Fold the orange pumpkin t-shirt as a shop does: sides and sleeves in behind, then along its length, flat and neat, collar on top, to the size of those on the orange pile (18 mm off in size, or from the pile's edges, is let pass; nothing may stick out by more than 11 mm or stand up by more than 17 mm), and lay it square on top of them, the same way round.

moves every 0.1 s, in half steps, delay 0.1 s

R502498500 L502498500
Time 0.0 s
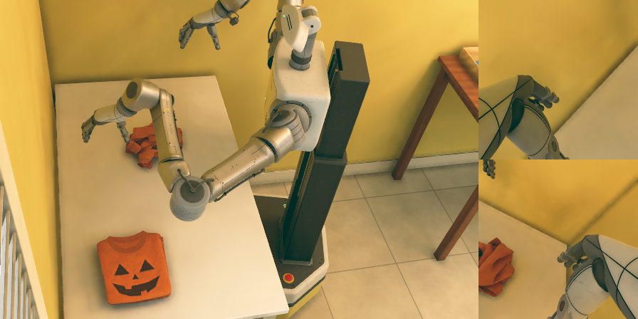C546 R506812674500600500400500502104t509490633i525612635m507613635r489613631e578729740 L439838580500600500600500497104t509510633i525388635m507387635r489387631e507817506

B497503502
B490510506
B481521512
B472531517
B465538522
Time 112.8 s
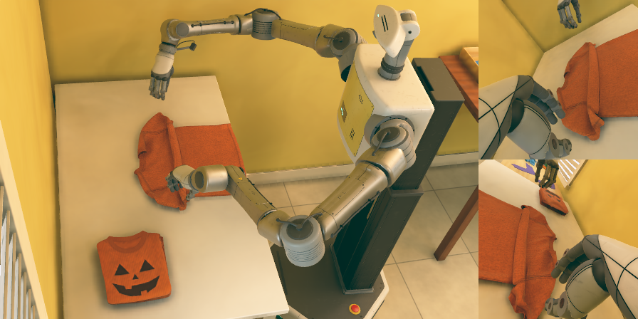C546 R475866670498600491473491404033t515527634i525575635m507575635r489575631e566811716 L502866553494600508565510425033t515474634i525425635m506425636r488425631e580802466

hold
hold
R522500497500502500500t499497500i500503500m500503500r500503500 L520500507500498500500t500503500i500497500m500497500r500497500
R542506496500504500500 L537506519498496500500
R564510498502508500500 L559510530498492498500r500497500
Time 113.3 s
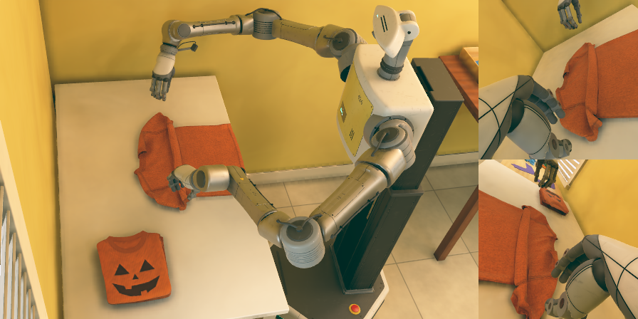C546 R478867670498600491473491404035t514525634i525577635m507577636r489577631e567812717 L504867554494600507566510425036t514475634i525424635m506423636r488423631e581803466

R578512495502512500500r500501500 L574512537498490498500
R588514493502512500500 L580516541498488498500
R588514491502512500500 L580518543500488498500
R586516491502512498500e562482542 L578518541500488498500
R586518491502512498500e558478538 L578518541498488498500
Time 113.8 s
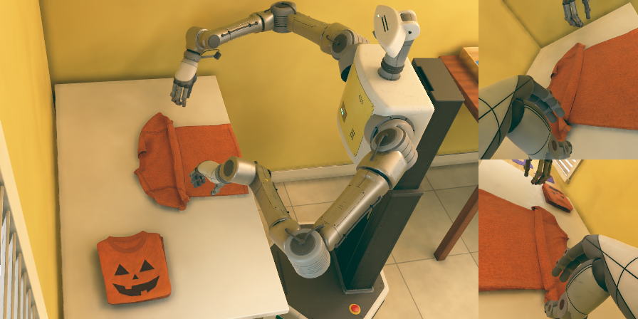C546 R498871669497600494463493407038t514524634i525578635m507578636r489578631e584811731 L523871565495600505573507432039t514477634i525422635m506422636r488421631e586816466

R586516493502512498500 L580516541498490498500
R588516493500510498500 L580518543498490498500
R588516493500510500500 L580516541498488498500
R588516491502512500500 L578516541498488498500
R582514491502512498500 L574516537498490498500e507548538
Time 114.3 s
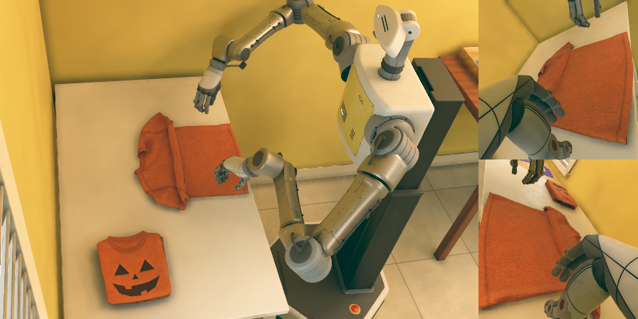C546 R521876667497600496453495412038t514524634i525578635m507578636r489578631e600804740 L543876576496600503580505441039t514477634i525422635m506422636r488421631e590832473

R572512491502510498500 L565514533498492498500
R554510494 L551510526498494498500
R540508494500504500500 L537508519498494498500
R522504497 L520504509
hold
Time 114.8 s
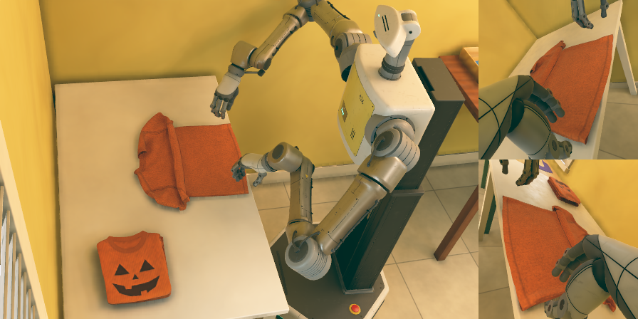C546 R536879666497600497447496415038t514524634i525578635m507578636r489578631e611802744 L557879583497600501584504446039t514477634i525422635m506422636r488421631e593843481

hold
hold
hold
hold
Re512532496
R502498498e526562491
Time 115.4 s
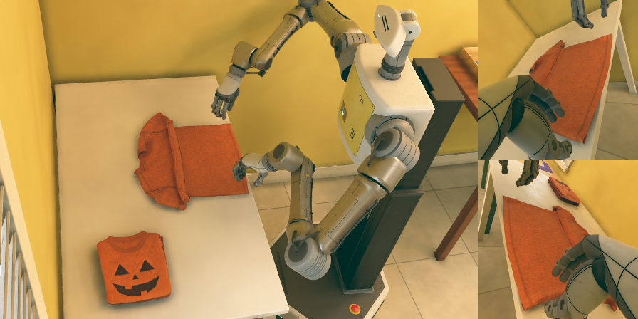C546 R536879666498600497447496415038t514524634i525578635m507578636r489578631e612802744 L557879583497600501584503446039t514477634i525422635m506422636r488421631e593844482

Re529578485
Re529582479
Re529586473
Re525582469
Re513552477
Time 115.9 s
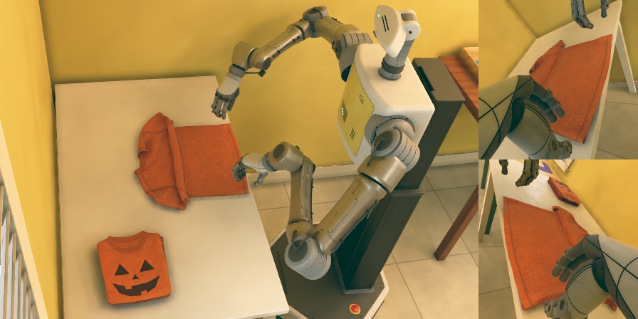C546 R536879666498600497447496415038t514524634i525578635m507578636r489578631e620821740 L557879583497600501584503446039t514477634i525422635m506422636r488421631e593844482

hold
hold
hold
R508508498502494500500 L500510502502506500500
R512522496502488500500 L496524506502514500500
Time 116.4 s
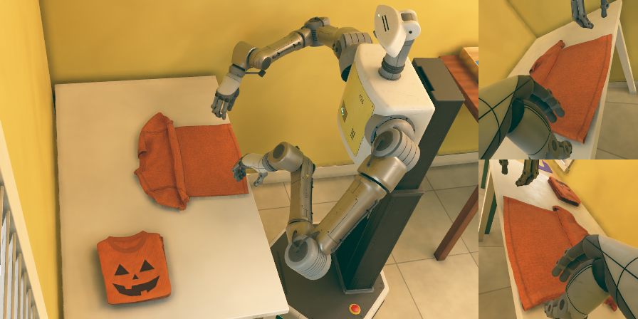C546 R536879666498600497447496415038t514524634i525578635m507578636r489579631e622827737 L557879583497600501584503446039t514477634i525422635m506422636r488421631e593844482

R514538493500480500500 L494538508500522500500
R514546493500474498500 L494546506502526500500
R510548496500482498500 L496550504502518500500
R504544498500492500500 L500546500e512508498
R504534498 L504536500500502502500
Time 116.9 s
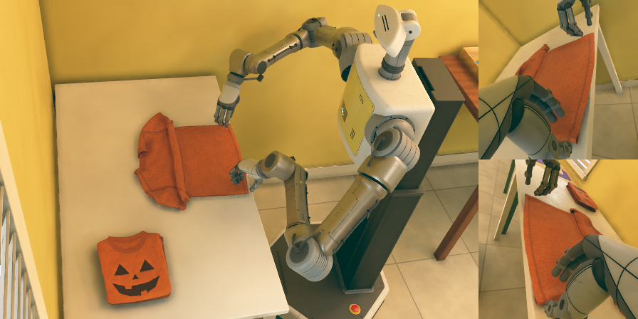C546 R538889665499600497461497408038t514524634i525578635m507578636r489579631e620828736 L556889585498600503574503433039t514477634i525422635m506422636r488421631e594843480

R504524500 L504524498
R502512498 L502514498
L502504498
hold
R502498500
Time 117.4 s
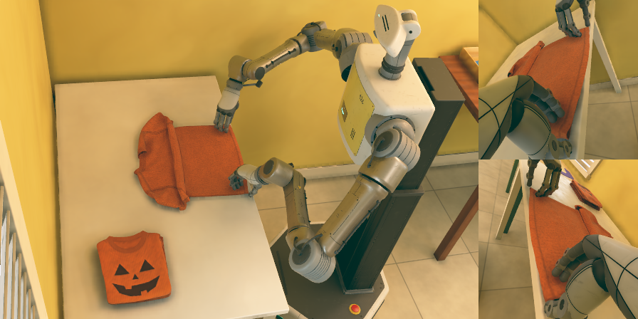C546 R538895665499600497462497408038t514524634i525578635m507578636r489579631e620831735 L556895585497600502573504432039t514477634i525422635m506422636r488421631e596845481

hold
R502500500 L502502498
R502502498 L502504498
hold
hold
hold
